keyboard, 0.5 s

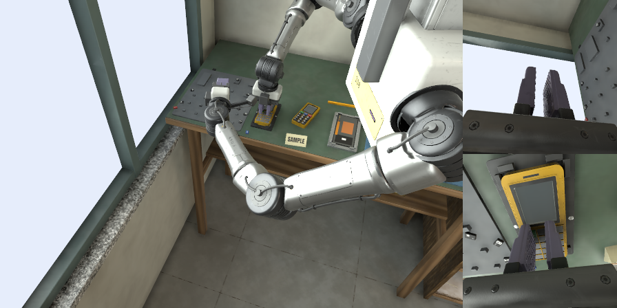R 135 891 1030, 0 100 0, 94 0 -33, 16. L -18 742 976, 8 0 100, 0 100 0, 14. Base. Camera 1787, 1 74 67, 100 -1 0

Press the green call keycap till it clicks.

R> a4 r20 w5 z7
